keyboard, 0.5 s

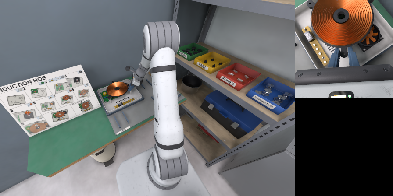R -131 579 609, -54 84 -2, -4 0 100, 19. Base. Camera 648, 0 75 66, 100 0 0

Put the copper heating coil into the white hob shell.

> f8 w1 j1 x11
